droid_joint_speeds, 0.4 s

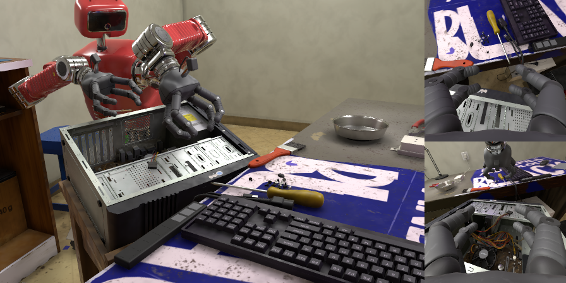R joints 107 -18 -66 67 67 -39 103, 584 411 867, 22 93 -31, 96 -27 -13, 70, tips 18 -43 146, 18 43 147, -18 43 147, -18 -43 147. L joints -19 131 31 61 -96 74 -20, 687 694 849, 21 63 -74, 92 -38 -6, 60, tips 18 43 145, 18 -34 135, -18 -34 136, -18 33 135. Torso joints 100. Camera 1417 1043 1104, -86 -39 -33, -41 91 -2

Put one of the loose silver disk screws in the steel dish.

[0.01, 0.00, 0.00, 0.00, 0.00, 0.00, 0.00, 0.44, 0.000, 0.000, 0.000, 0.000, 0.000, 0.000, 0.000, 0.000, 0.000, 0.000, 0.000, 0.000, 0.03, -0.11, 0.15, 0.04, 0.18, 0.16, -0.24, 0.76, 0.000, -0.034, -0.027, 0.000, 0.031, 0.000, 0.000, 0.032, 0.001, 0.000, -0.033, 0.000, -0.003]
